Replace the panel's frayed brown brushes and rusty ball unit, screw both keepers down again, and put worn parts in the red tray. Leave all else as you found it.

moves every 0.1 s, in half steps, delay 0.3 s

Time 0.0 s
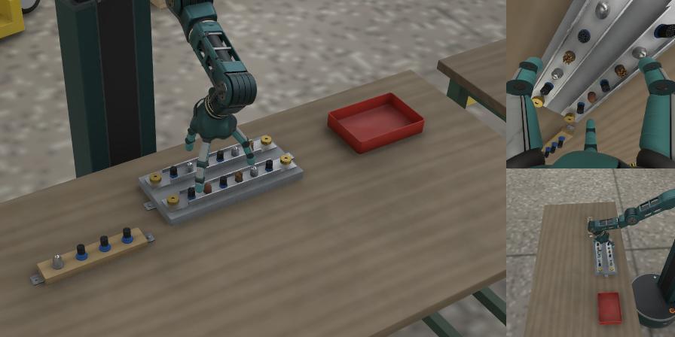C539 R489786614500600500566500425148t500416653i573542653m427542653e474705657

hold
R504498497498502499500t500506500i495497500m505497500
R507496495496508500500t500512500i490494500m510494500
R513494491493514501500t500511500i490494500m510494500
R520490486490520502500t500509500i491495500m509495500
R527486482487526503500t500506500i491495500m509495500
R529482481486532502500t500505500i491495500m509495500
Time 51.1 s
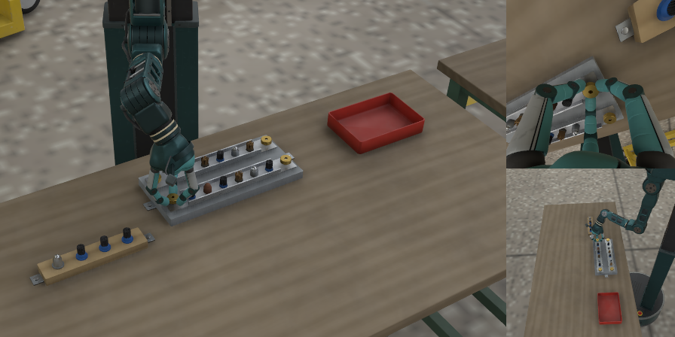C539 R468793593500600500407500536019t500483652i515509652m484509652e450740667

R498498499500520500500i501501500
R500500500500574500500t500498500i502501500m499501500
R499500502500604500500t500498500m499501500
R499500502500614500500t500498500i503502500m498501500
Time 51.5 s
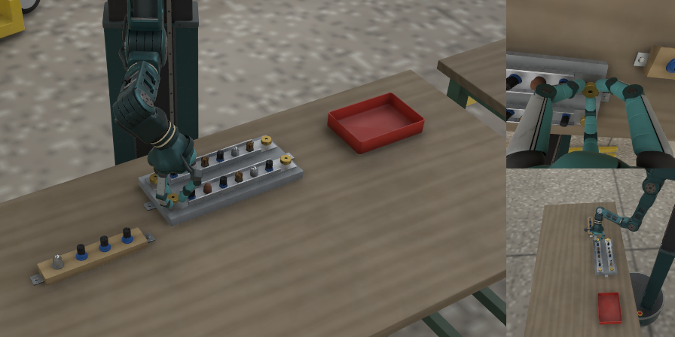C539 R468792593500600500401500489022t500481652i516509652m482510652e450739657

R500500500500614500500
R503500500499612502500t500498500
R503500500499586502500t500505500i497498500m504498500
R503498500498544499500t500505500
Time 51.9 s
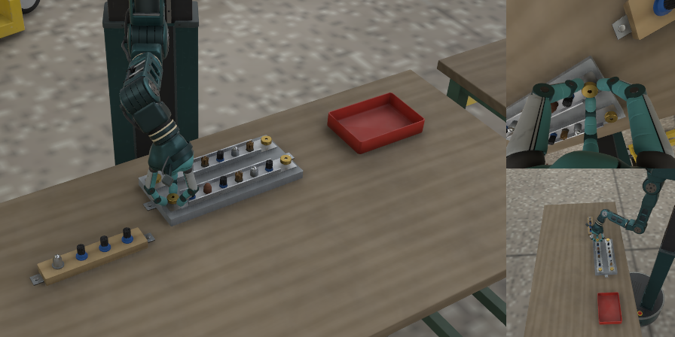C539 R468793593500600501419500558026t500479652i518510652m481511652e450740667

R500500500t500505500
Ri499500500m501500500
R499500502500476500500t500505498i494496497m507496497
R499500502502434501500t500509495i488493494m513493493
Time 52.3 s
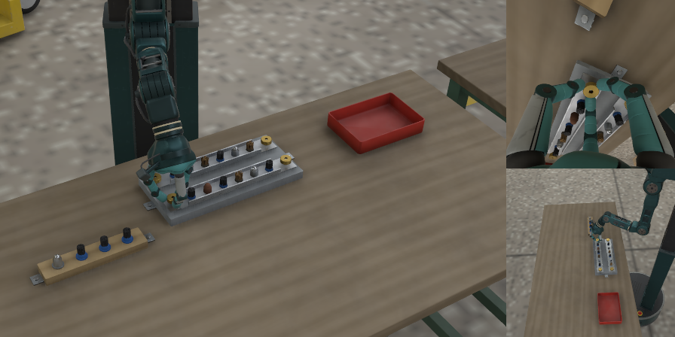C539 R468792593500600500457500590022t500482653i517510652m483510653e450741673

R500502500502400501500i489494494
R500500500500386500500t500510495i489494494m513493493
R500500500500384497500t500511495i488493493m514492492
R500500500501384498500t500512494i486492492m515491491
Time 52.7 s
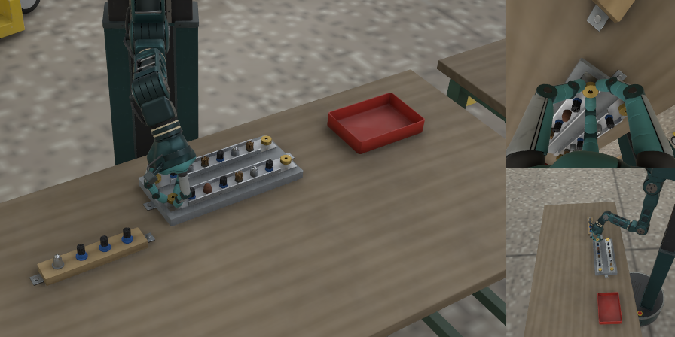C539 R468792593500600501432499573019t500483652i515509652m484509652e450741672

R500498500501406498500t500507497i492496496m509495496
R500498500501448498500t500501500i499500500m501500500
R498500499500504500500t500499500i501501500m499500500
R497500500500562500500t500498500i501501500m499501500
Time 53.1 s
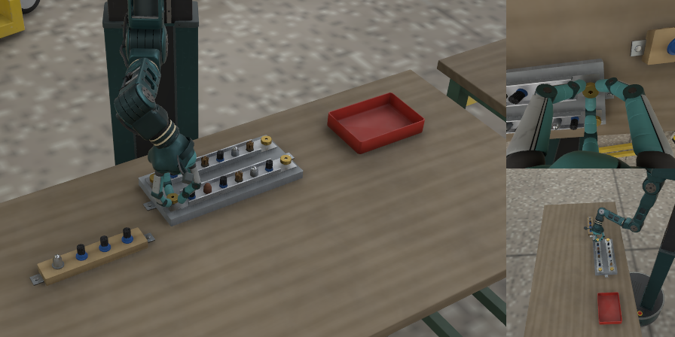C539 R468792593500600500400500500018t500483652i515509651m484509652e450740660

R499500502500600500500t500498500i502501500m499501500
R499500502500614500500t500497500i503501500m498501500
R502500501500614500500
R502500501499612502500
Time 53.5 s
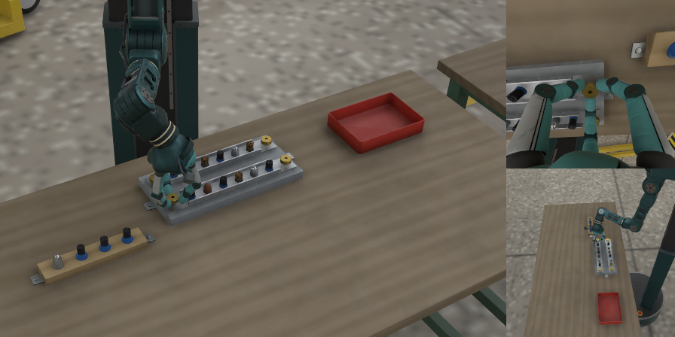C539 R468792593500600500401500516023t500481652i516510652m482510652e450739660

R503498500499594502500t500505500i497499501m504497500
R501498498498552499500t500505500
Rt500505500
R500502500500502500500t500501500i499500500m501499500
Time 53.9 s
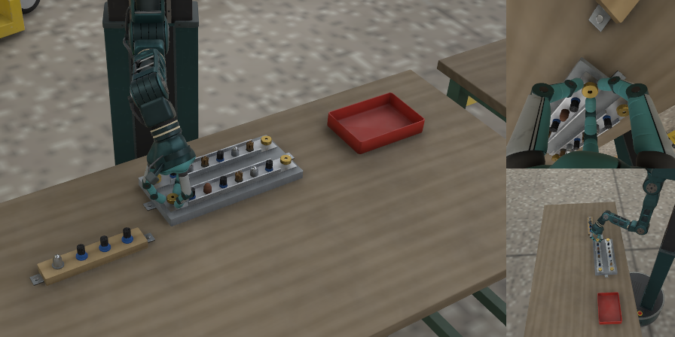C539 R468793593500600501443499582027t500478652i519511652m481511652e450741672

R500502500500484500500t500505498i494497497m507496497
R499502502500444500500t500509496i489494494m513493493
R499502502500408500500t500510495i487493493m514492492
R499500502500388500500t500511494m514492492
